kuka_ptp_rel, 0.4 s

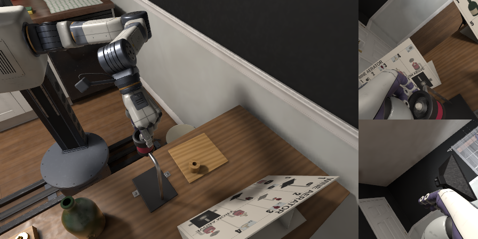R joints 83 17 -50 125 10 -70 129, 469 91 611, 35 94 5, 84 -33 43, 96, tips 15 -12 123, 21 106 124, 4 106 125, -13 107 122, -28 104 102. L joints 118 71 -105 90 76 -73 40, 592 475 312, -1 0 -100, -94 -34 1, 33, tips 15 -13 124, 15 -80 125, 6 -44 64, -10 -41 57, -22 -41 52. Torso joints 646. Camera 962 463 780, -64 21 -74, 29 96 2

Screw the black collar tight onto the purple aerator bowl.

R: PTP_REL {A1 0.18, A2 -0.10, A3 0.04, A4 -0.14, A5 0.13, A6 -0.05, A7 -0.05}
L: PTP_REL {A1 -4.77, A2 -0.96, A3 4.60, A4 -14.86, A5 30.03, A6 1.99, A7 -57.52}
L: GRIP(18.7)
L: SET_middle({middle_x 0.0, middle_y -1.0, middle_z -1.5})
L: SET_ring({ring_x -0.4, ring_y -1.6, ring_z -0.7})
SET_torso({t1 -1.2})
